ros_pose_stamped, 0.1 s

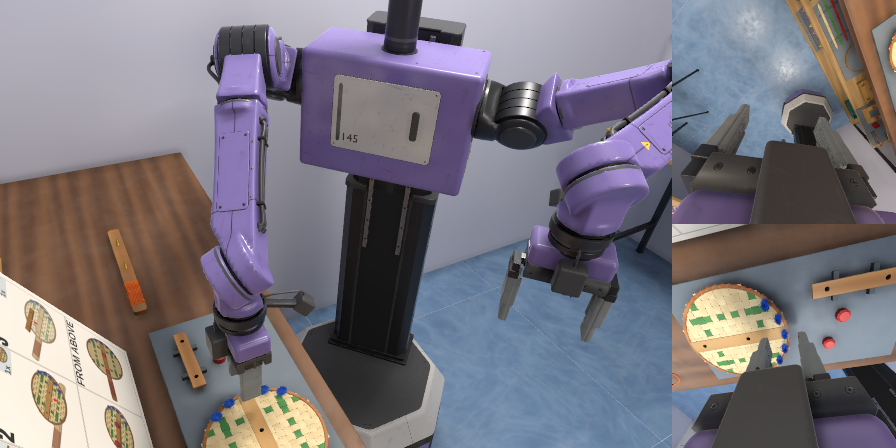R 596 -65 66, 0 0 -100, -68 -73 0, 40. L 478 317 225, 0 0 -100, 0 -100 0, 94. Base. Camera 1048 184 712, -79 -22 -58, -31 95 6
right_pose: {position: {x: 0.5958, y: -0.0649, z: 0.0662}, orientation: {x: 0.930, y: -0.367, z: -0.002, w: 0.000}}
right_gripper: {position: 0.0396}
left_pose: {position: {x: 0.4784, y: 0.3173, z: 0.2250}, orientation: {x: 1.000, y: 0.000, z: 0.000, w: 0.000}}
left_gripper: {position: 0.0940}
base: {forward: 0.0000, left: 0.0000, turn_left: 0.000}

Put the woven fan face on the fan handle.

right_pose: {position: {x: 0.5961, y: -0.0652, z: 0.0661}, orientation: {x: 0.930, y: -0.367, z: -0.001, w: 0.000}}
base: {forward: 0.0003, left: 0.0000, turn_left: 0.000}
